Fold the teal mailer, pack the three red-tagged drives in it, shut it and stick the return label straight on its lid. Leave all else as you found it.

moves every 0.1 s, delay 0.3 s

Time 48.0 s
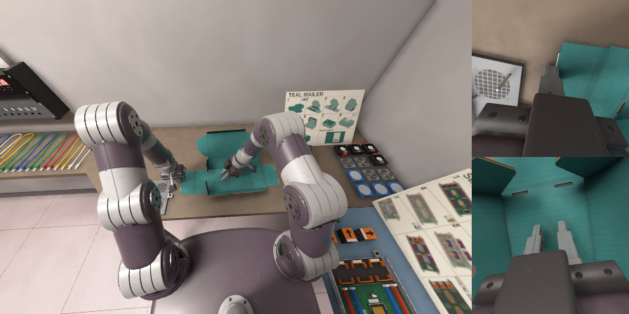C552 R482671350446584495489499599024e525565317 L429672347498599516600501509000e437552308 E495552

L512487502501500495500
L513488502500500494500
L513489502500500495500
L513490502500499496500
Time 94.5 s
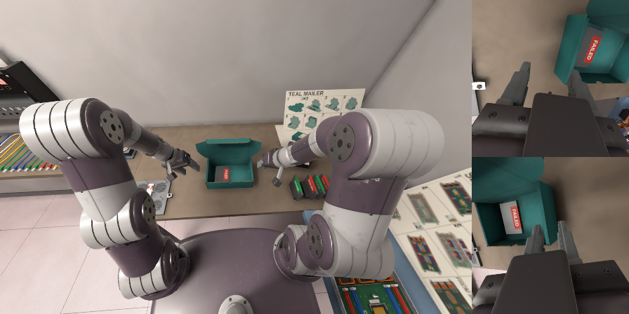C552 R530642346469586540595532505025e544537281 L448648345533593517594466504060e439540292 E495552

R561505480500500486500
R556507485500500488500
R548508490500500490500
R537508494
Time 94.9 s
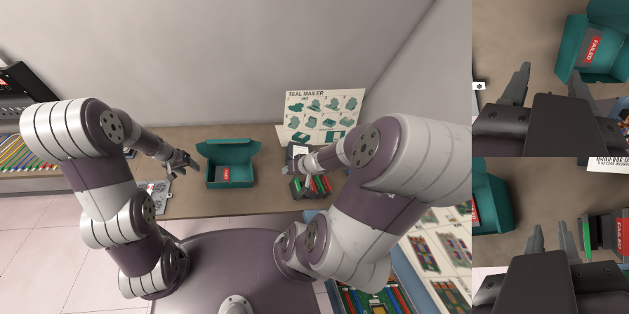C552 R556641337485590541599513507025e547536274 L448647345533593517594466504060e439541292 E495552

R527507497
R520506499
R516504500
R509502499
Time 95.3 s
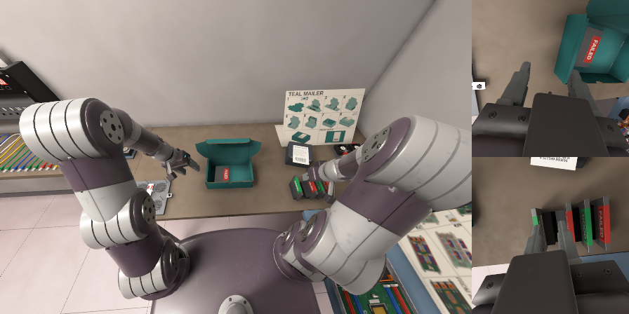C552 R576644333496591541600501507025e552538275 L448647345533593517594466504060e439541292 E495552

hold
hold
hold
R500510500
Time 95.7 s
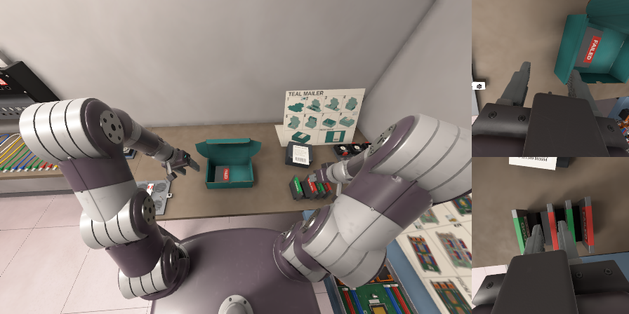C552 R583647333497591540600500507025e556539278 L448647345533593517594466504060e439541292 E495552

R500521500500501500500
R500523499
R500518498
R500514498
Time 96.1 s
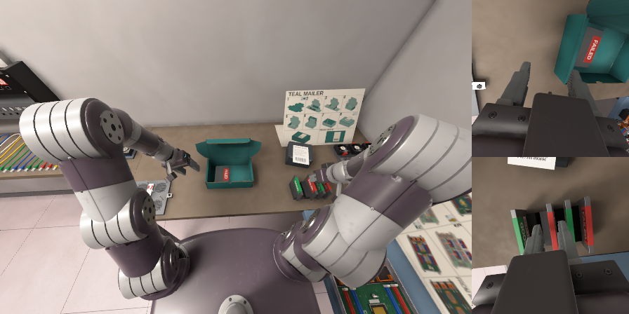C552 R583648333497591540600500507025e557540279 L448647345533593517594466504060e439540292 E495552

R500511499
R500506499
hold
hold
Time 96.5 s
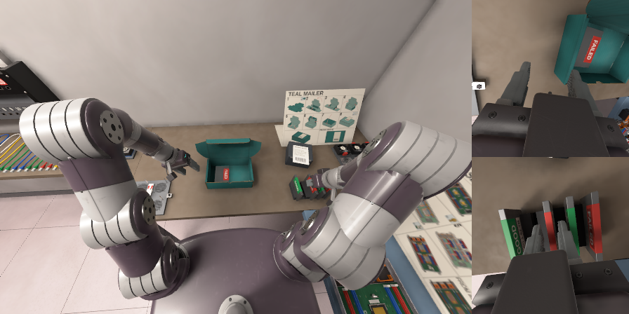C552 R583657333497591540600500506025e560546282 L448647345533593517594466504060e439540292 E495552

R499499499500500499475
hold
R500500499
hold
